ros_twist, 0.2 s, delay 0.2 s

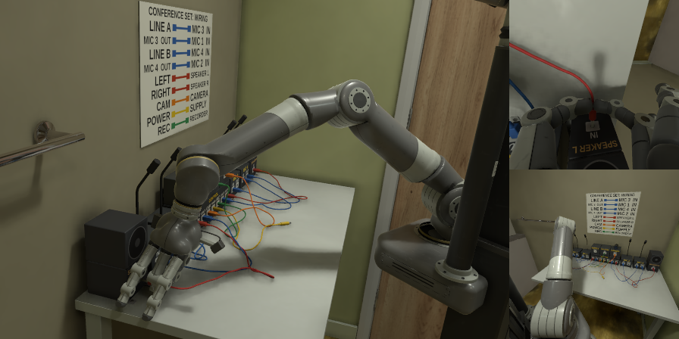R 310 697 32, 8 24 -97, -56 82 16, 0, tips 0 -15 157, 30 109 169, 0 9 160, -30 110 168. Camera -430 1059 574, 74 -60 -30, -61 -79 7

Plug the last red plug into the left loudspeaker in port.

twist: {linear: {x: 0.011, y: 0.009, z: 0.004}, angular: {x: 0.22, y: -0.29, z: 0.00}}
gripper: {position: 0.000}
thumb: {thumb_x: 0.000, thumb_y: 0.000, thumb_z: 0.000}
index: {index_x: 0.000, index_y: 0.000, index_z: 0.000}
middle: {middle_x: 0.000, middle_y: 0.000, middle_z: 0.000}
ring: {ring_x: 0.000, ring_y: -0.008, ring_z: 0.004}
